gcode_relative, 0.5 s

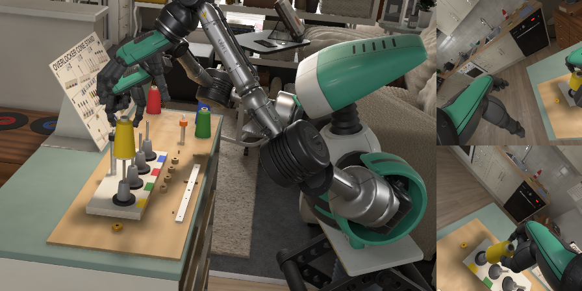R 605 -84 1108, 0 0 -100, 100 -2 0, 20, tips 15 22 124, 14 70 125, 6 45 63, -10 42 56, -22 42 51. L 584 121 1251, 0 0 -100, -100 0 0, 96, tips 15 12 123, 21 -106 124, 4 -106 125, -13 -107 122, -28 -104 102. Base. Camera 602 1126 1627, -17 -89 -43, -99 15 8

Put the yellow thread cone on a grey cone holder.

T1 G91 G1 X0.6 Y0.7 Z-29.4 A0.0 B0.0 C0.0 S4.8
